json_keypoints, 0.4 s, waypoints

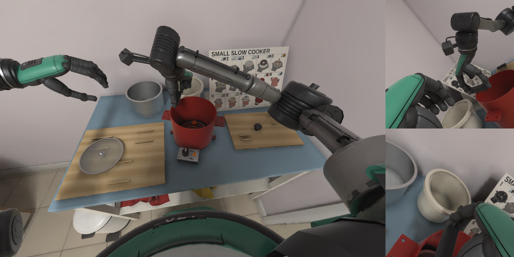R 494 -18 213, 0 0 -100, 96 -29 0, 66, tips 15 6 125, 24 87 125, 6 87 125, -10 43 56, -22 42 51. L 451 205 293, 20 -55 -81, -26 77 -59, 40, tips 15 -19 124, 20 -74 125, 4 -74 125, -12 -75 122, -27 -77 109. Base. Head -9 48. Camera 102 -12 515, 61 -10 -78, -16 -99 1
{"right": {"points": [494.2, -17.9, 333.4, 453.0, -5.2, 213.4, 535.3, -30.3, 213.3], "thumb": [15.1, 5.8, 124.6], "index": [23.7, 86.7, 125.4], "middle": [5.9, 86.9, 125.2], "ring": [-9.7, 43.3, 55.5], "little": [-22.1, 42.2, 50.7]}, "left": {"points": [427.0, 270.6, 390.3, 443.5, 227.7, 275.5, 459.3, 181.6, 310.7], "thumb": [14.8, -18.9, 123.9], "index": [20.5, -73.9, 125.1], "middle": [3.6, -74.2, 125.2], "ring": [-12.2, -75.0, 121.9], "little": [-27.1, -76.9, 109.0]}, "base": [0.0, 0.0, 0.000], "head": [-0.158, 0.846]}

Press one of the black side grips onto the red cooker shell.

{"right": {"points": [493.8, 33.8, 290.5, 460.0, 45.0, 170.5, 527.7, 23.0, 170.5], "thumb": [17.2, 38.3, 120.5], "index": [22.7, 70.1, 124.5], "middle": [5.5, 69.1, 122.1], "ring": [-9.8, 42.6, 55.7], "little": [-21.8, 42.2, 50.7]}, "left": {"points": [426.8, 271.0, 390.1, 443.3, 228.0, 275.2, 459.2, 181.8, 310.6], "thumb": [14.8, -18.3, 123.8], "index": [20.5, -73.4, 125.0], "little": [-27.2, -77.2, 109.0]}, "base": [0.1, -0.1, -0.001]}
